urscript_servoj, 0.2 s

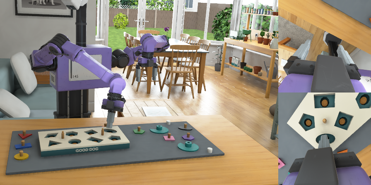R joints 121 -4 42 77 -44 -75 130, 581 -42 74, 26 -27 -93, -72 -70 0, 0. L joints 168 72 36 131 -23 -116 89, 350 280 229, 0 0 -100, 0 -100 0, 94. Torso joints 803. Base. Camera 1970 -671 658, -84 47 -26, 48 88 5
servoj([2.1070, -0.0664, 0.7342, 1.3422, -0.7665, -1.3016, 2.2770]) # right
rq_move(255) # right
servoj([2.9315, 1.2574, 0.6229, 2.2877, -0.3971, -2.0327, 1.5480]) # left
rq_move(0) # left
set_torso([0.803])
set_base([0.000, 0.000, 0.0000])

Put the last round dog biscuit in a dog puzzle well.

servoj([2.1432, -0.1591, 0.6813, 1.3626, -0.8196, -1.3045, 2.3782]) # right
servoj([2.9313, 1.2563, 0.6238, 2.2871, -0.3968, -2.0319, 1.5476]) # left
set_base([0.000, 0.000, -0.0005])
